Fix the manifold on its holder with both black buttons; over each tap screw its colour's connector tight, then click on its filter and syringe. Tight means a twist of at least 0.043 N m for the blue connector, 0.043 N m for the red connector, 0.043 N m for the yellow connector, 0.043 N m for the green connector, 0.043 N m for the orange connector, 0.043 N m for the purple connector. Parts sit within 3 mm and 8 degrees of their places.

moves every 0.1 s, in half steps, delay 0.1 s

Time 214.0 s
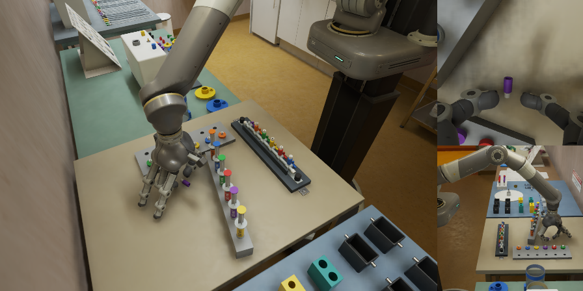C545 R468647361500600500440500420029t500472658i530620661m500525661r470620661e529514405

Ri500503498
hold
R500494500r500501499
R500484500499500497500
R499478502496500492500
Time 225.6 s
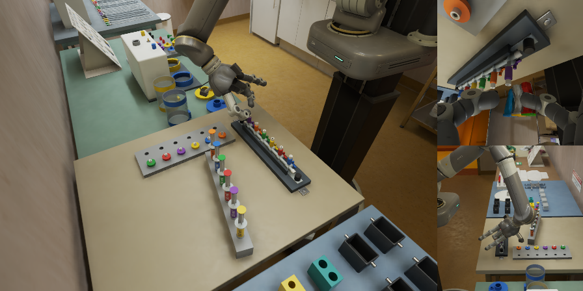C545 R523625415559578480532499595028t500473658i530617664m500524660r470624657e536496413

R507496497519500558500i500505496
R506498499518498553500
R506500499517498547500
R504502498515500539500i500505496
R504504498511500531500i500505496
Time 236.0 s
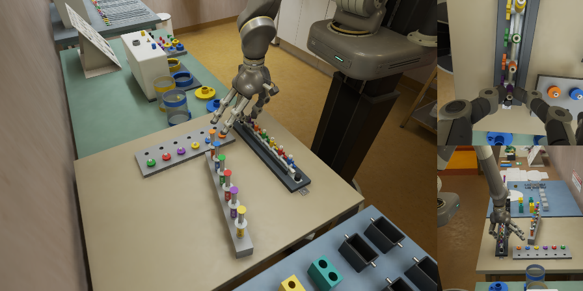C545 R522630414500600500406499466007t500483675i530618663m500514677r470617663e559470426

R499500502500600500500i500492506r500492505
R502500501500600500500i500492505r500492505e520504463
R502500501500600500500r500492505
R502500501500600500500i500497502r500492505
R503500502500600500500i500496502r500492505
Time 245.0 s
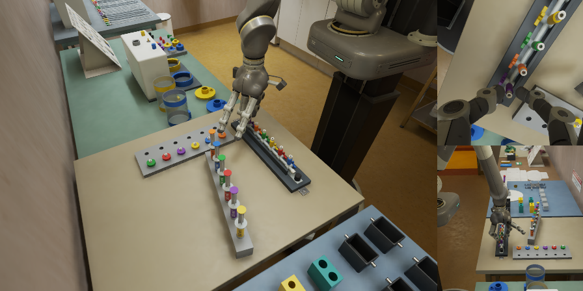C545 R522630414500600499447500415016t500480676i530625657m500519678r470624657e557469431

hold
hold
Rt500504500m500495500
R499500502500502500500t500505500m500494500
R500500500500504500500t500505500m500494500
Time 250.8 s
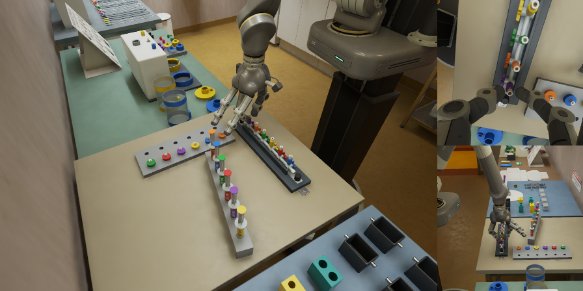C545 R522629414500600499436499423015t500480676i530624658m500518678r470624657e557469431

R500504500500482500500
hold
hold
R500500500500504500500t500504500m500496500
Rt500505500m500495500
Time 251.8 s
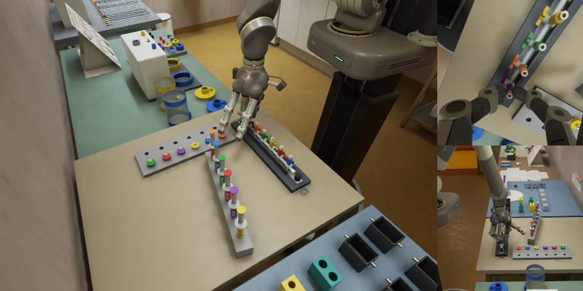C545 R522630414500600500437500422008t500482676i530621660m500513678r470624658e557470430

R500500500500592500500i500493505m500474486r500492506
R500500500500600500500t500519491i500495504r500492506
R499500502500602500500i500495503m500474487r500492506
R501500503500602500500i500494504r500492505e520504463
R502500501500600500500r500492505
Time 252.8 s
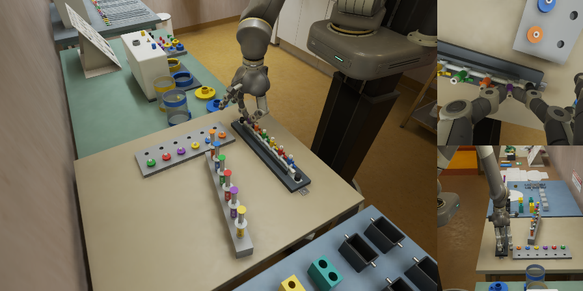C545 R522631415499600500448499586005t500484675i530604673m500513678r470599674e567473411

R502500501500602500500r500496502
R503500499500602500500i500497502
R503500499500600500500i500495502
R503500499500600500500
R504500498500594500500
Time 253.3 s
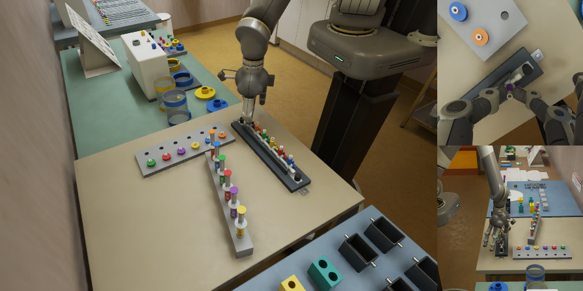C545 R522631415500600500543500590005t500485675i530599675m500513678r470594676e573478399

R505502496500558500500i500496501
R505502496
R505502496499502497500
hold
hold
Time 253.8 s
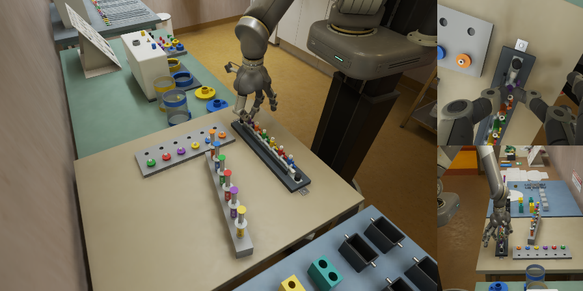C545 R522630416500600500573500569003t500486674i530595676m500512677r470594677e575480395

R501500498500500500500
hold
hold
hold
R500500500500500500500
hold
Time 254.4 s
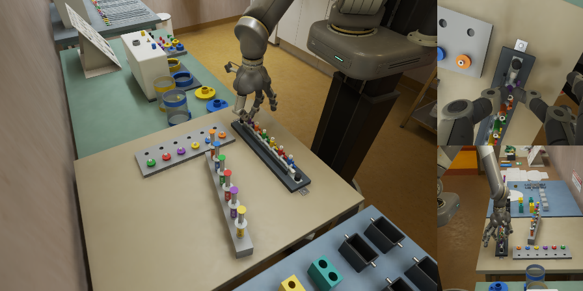C545 R522630416500600501573500568002t500487674i530594676m500512677r470594677e575480395

hold
hold
R500500500500500500500
hold
Rm500472486
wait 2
R505500496t500508497m500484493
R506502494498498499500t500501500m500499500
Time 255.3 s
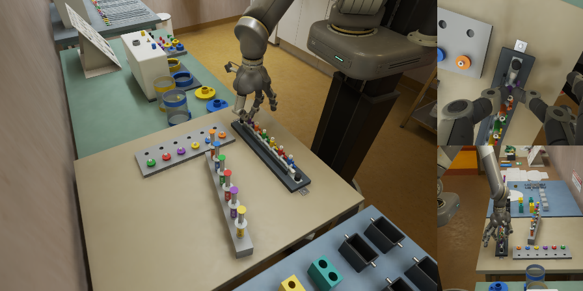C545 R522630416500600501573500568002t500487674i530594676m500512677r470594677e575480395

R506502494t500499500m500501500
R506498494t500498500m500502500
R505490496t500496499m500503499
R504478498t500493500i500507497m500507499r500507497
R502470501t500491501i500518490m500507500r500517491
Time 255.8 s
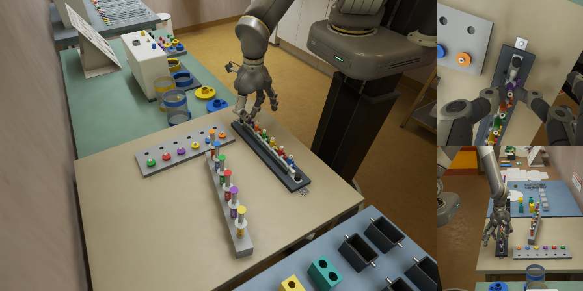C545 R522629415500600501573500569009t500483675i530595676m500516678r470594676e578478396

R501470503t500494501i500518490r500520488
R500488500500498500500i500516490r500519487
R500504500i500512492r500515489
Rt500499500i500510493r500510492
R500502500i500507494
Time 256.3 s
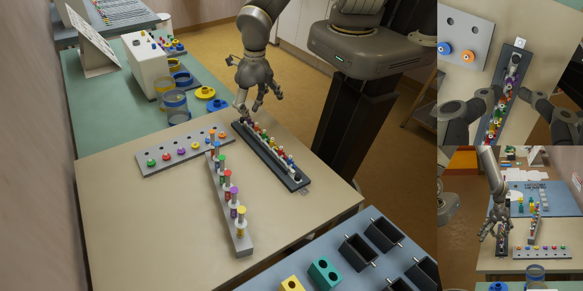C545 R523625415500600500572500569022t500476675i530619662m500522678r470621660e580477398

Ri500504496r500502498
hold
Rt500499501m500501501r500501499
Rt500490504m500510503
Rt500468507m500532506
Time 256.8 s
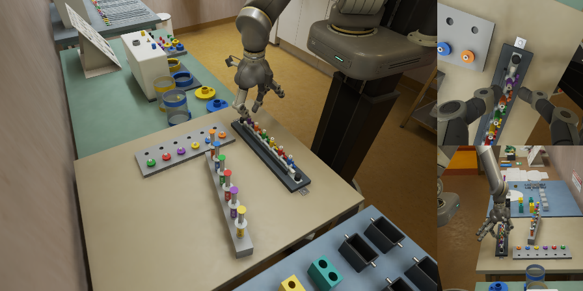C545 R523625415500600500572500569024t500475676i530624657m500523678r470624657e580477398

Rt500447504m500553503
Rt500442497m500556497
Rt500459494m500539494
Rt500476493
hold
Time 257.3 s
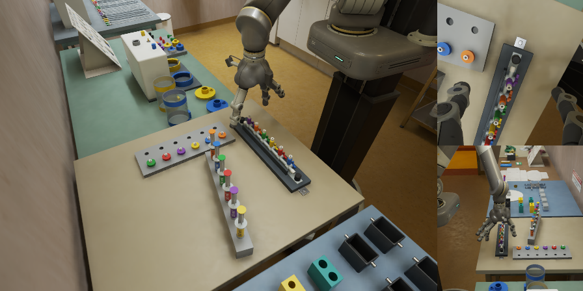C545 R523625415500600500572500569144t500417680i530624657m500584681r470624657e580477398

hold
R497496498500496500500t500502499m500496499
R494490498500492500500t500511499m500488499
R494488498500490500500
R492490497500490500500t500510499m500490499
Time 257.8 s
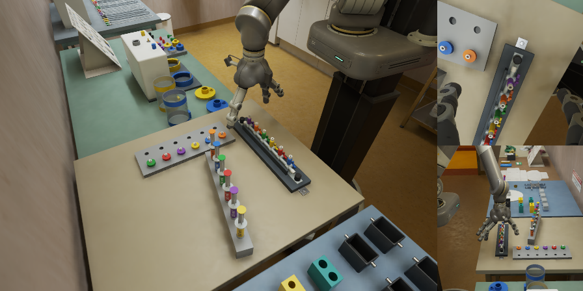C545 R522623415500600500569500572143t500415676i530624657m500581679r470624657e580476399

R489492495500486500500t500508500m500489500
R486494496501482498500t500508500m500488500
R484494495500480500500t500507500m500488500
R483494493500480500500t500507500m500488500
R481494492500476500500t500507500m500488500
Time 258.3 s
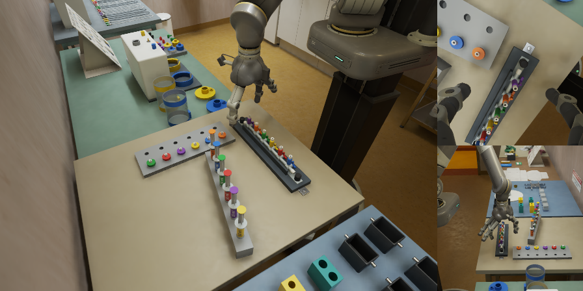C545 R519622413500600501559500581117t500426676i530624657m500566678r470624657e579475400

R479496491500472500500t500508500m500488500
R478496490500470500500t500508499m500488500
R478496490500470500500t500509500m500488495
R475496491500470500500t500509500m500488490
R475498491500468500500t500510500m500487483
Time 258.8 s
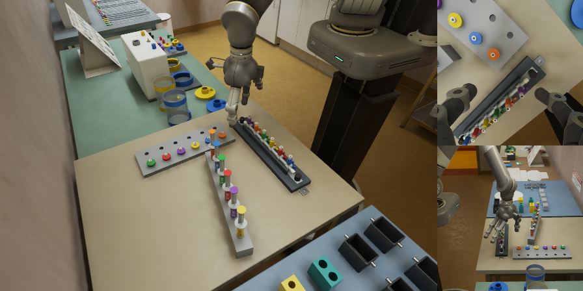C545 R513620411500600501535499594088t500436676i530624657m500547677r470624657e576475401

R473498490499468502500t500510500m500489487
R475500491500468500500t500510500m500491493
R475500491500466500500t500511493m500497498
R473500490500466500500t500512489m500497499
R476500489498468499500t500512485
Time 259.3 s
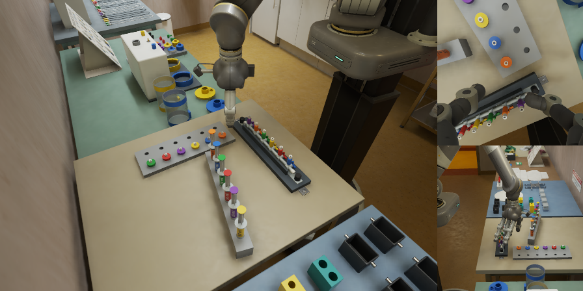C545 R505620408500600501500499600054t500453673i530624657m500531661r470624657e569477403

R475502491498468499500t500513487
R475502491499468502500t500507496i500500501m500497499
R476502489499468502500t500501503i500497503m500491497r500495504
R478504490500470500500t500496502i500500501m500501500r500501500
R478506493500472500500t500500497m500503501
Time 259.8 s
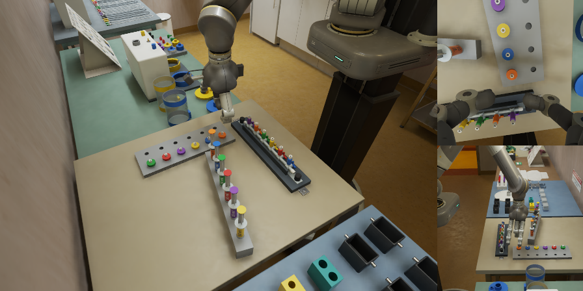C545 R499620405500600500471500596037t500466661i530624657m500527659r470623658e565478405

R478506493500474500500t500502496i500501499
R481508492500474500500t500503497
R482510491499476502500
R483510493499480502500t500502499i500503497
R484510495500480500500
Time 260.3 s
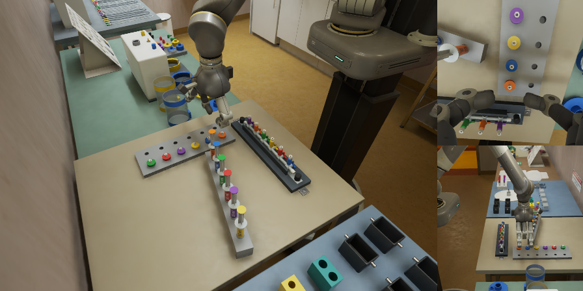C545 R493623403500600500447499585039t500467658i530622660m500529660r470625656e559480406

R486512496500482500500
R489516495500486500500t500501500i500504496
R491516496500488500500
R492516497500488500500
R492516497499490502500
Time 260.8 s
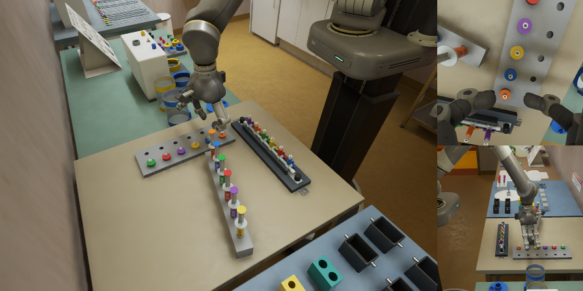C545 R489627401500600501434500575038t500468658i530622659m500529660r470625656e554484405

R494514498499494502500
R498512499
R500510500
R500508500500498500500
hold
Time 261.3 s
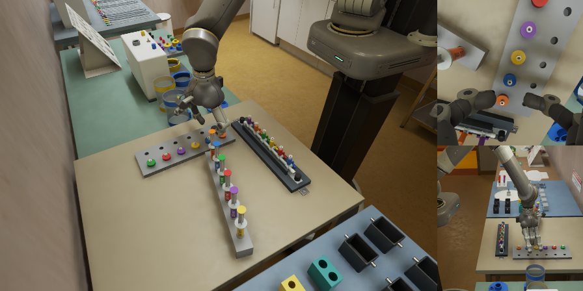C545 R488631401499600500430499572038t500468658i530622659m500529660r470625656e552486405

R499502502
hold
hold
R498514499
R498528499
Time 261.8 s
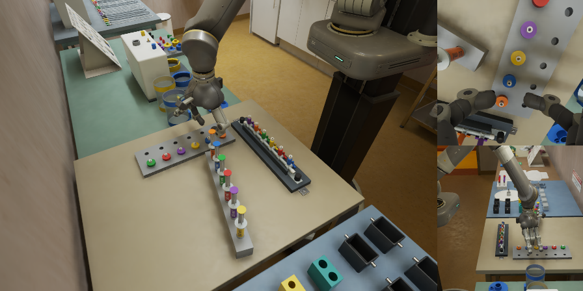C545 R488631401499600500430499571038t500468658i530622659m500529660r470625656e551486405

R498540499
R500546500498502499500
R500544500
R500536500500500500500
R500526500
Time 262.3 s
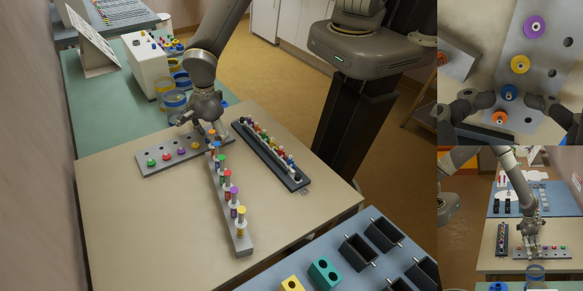C545 R487644401500600500430500572038t500468658i530622659m500529660r470625656e545494403

R502518501
hold
hold
hold
Rt500504500i500503497m500496500
Rt500505500m500495500
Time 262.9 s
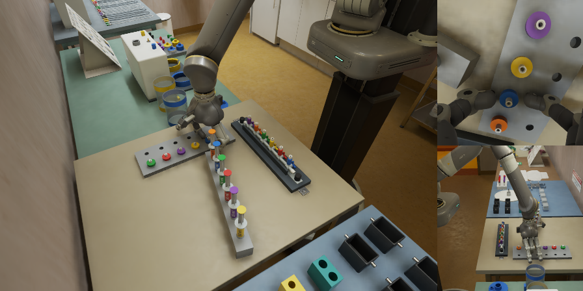C545 R488646401500600500430500572038t500468658i530622659m500529660r470625656e543495403

hold
Rt500504500i500503497m500495500
Rm500495500
Rt500503500m500495500
Rt500503500m500495500
